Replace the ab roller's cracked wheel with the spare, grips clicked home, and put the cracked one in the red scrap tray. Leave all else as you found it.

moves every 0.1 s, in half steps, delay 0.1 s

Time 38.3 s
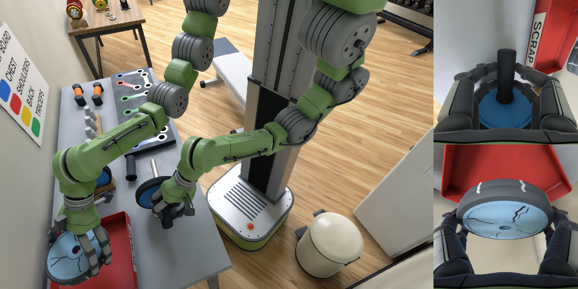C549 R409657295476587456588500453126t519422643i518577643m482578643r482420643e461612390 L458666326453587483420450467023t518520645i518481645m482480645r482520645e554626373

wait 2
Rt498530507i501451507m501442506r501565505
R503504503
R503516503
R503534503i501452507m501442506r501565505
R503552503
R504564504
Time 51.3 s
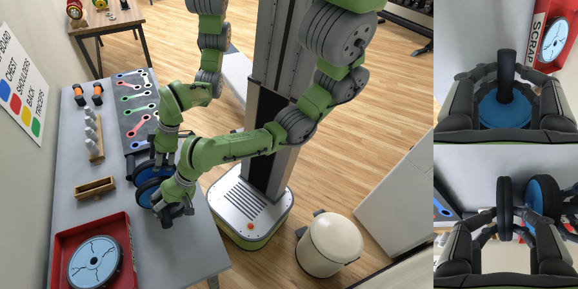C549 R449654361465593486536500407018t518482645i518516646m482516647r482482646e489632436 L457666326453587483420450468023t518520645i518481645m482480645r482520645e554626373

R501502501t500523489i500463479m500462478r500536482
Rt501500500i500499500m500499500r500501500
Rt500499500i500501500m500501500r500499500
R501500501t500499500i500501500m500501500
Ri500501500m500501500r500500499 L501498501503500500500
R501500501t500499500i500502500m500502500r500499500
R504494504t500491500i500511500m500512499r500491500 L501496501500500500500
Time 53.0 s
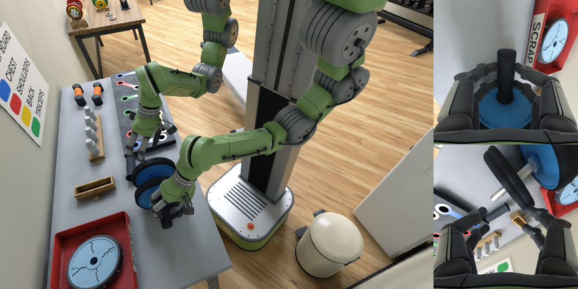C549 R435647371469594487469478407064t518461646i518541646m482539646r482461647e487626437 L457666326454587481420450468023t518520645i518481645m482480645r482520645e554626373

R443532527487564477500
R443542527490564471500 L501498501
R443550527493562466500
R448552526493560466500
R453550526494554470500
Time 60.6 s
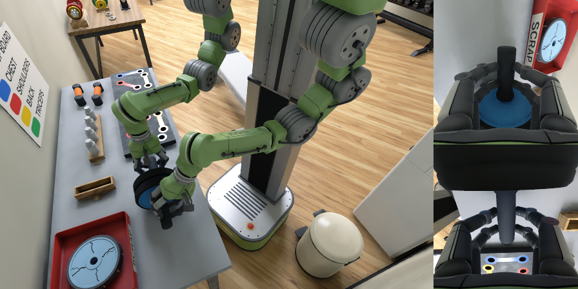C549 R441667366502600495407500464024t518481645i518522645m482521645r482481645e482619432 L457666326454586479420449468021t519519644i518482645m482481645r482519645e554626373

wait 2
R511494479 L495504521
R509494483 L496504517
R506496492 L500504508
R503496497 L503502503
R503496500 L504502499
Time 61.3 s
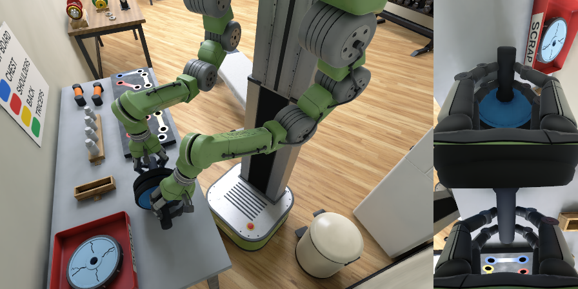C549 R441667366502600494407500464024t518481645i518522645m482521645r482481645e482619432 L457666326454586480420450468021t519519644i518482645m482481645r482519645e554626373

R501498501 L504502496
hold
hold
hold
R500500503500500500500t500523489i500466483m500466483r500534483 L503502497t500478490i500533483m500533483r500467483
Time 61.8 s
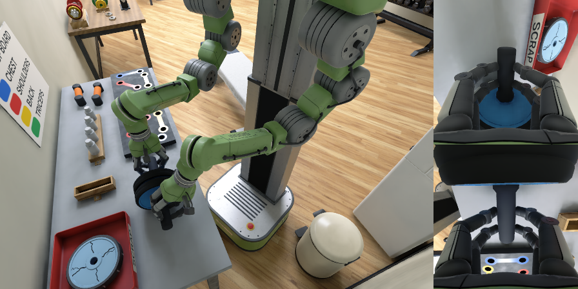C549 R441666366503600493407500464024t519481645i518522645m482521645r482481645e482619433 L458666326453587482420450468021t519519644i518482645m482481645r482519645e554626373

Rt499500500i500499500m500499500r500501500 L501504499t501500500i500501500m500501500r500499500
Rt500499500i500501500m500501500r500499500 Lt500501500i500499500m500499500r500501500
R501500501t500499500m500501500 L503502500499500499500t500501500i500499500m500499500
Rt500499500i500501500m500501500r500499500 Lt500501500i500499500m500499500r500500499
R503500500t500498500i500501500m500501500r500499500 Lt500501500i500498500m500498500r500501500
R503492500t500491500i500508500m500508500r500490500 L504496502t500510500i500489500m500489500r500510500
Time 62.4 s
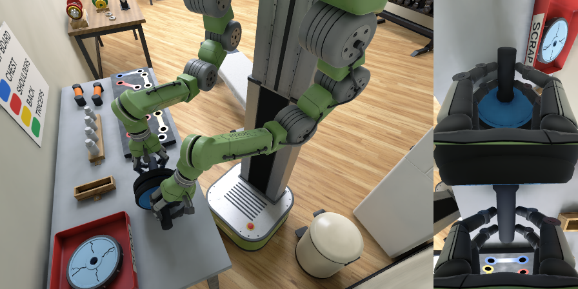C549 R441666366503600493407500464030t518478646i518524646m482524646r482478646e482619433 L458666326454587481419450468027t519522645i518479646m482479646r482522646e554626373

R501480501t500484500i500515500m500515500r500482500 L510484505t499519501i500482500m500483500r500518501
R500456503t500481500i500518500m500518500r500480500e496494496 L521462511t499521502i500480501m500481501r500522501
R500436506497500500500t500482500i500518500m500518500r500481500 L532444514t500519501i500481500m500481500r500519500
R501424507493500498500t500486501i500514500m500514500r500486500 L536434516i500486500m500486500r500513500
R501422507492500497500 L536432516t500505500i500492500m500492500r500506500
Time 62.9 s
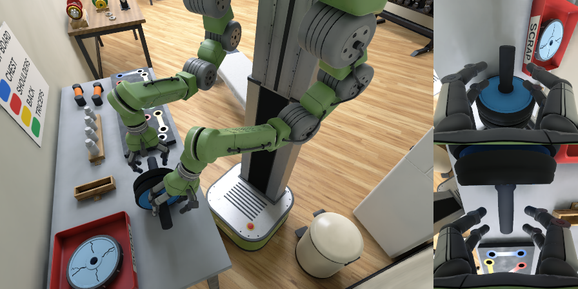C549 R440658367503600492407499464070t518457646i518543646m482543646r482457646e482617432 L462659327454587481419450468072t518545647i518458647m482458647r482544647e557624374

R500440506494500497500 L529446511
R498462504497500497500 L520464507r500501500
R499480501 L508482503
R500494500499500499500
hold
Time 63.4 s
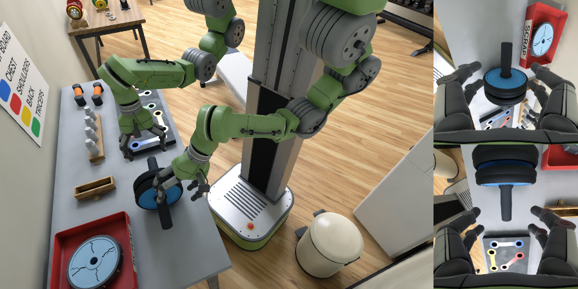C549 R440644368505599487407500464086t518449647i518551646m482551646r482449646e481609433 L468647330454587481419450468085t518551647i518450647m482450647r482550647e560621376

hold
hold
hold
hold
hold
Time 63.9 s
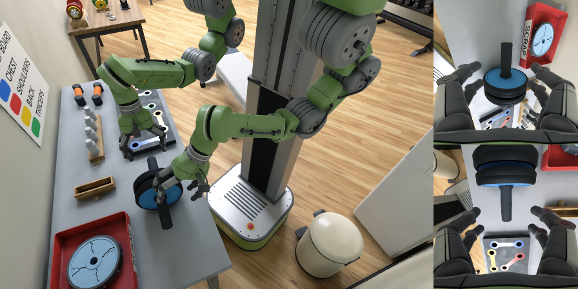C549 R440644368505599487407500464086t518449647i518551646m482551646r482449646e481609433 L468647330454587481419450468085t518551647i518450647m482450647r482550647e560621376

hold
hold
hold
hold
hold
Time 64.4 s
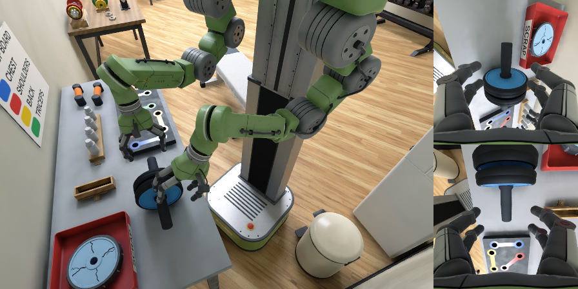C549 R440644368505599487407500464086t518449647i518551646m482551646r482449646e481609433 L468647330454587481419450468085t518551647i518450647m482450647r482550647e560621376

hold
hold
hold
hold
hold
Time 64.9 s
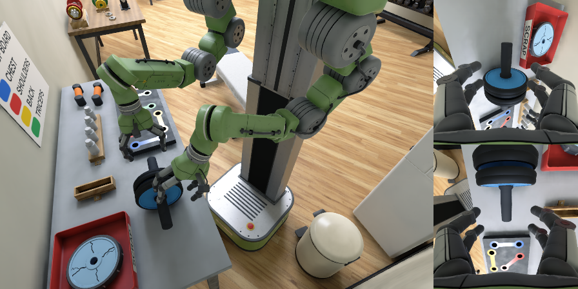C549 R440644368505599487407500464086t518449647i518551646m482551646r482449646e481609433 L468647330454587481419450468085t518551647i518450647m482450647r482550647e560621376

done
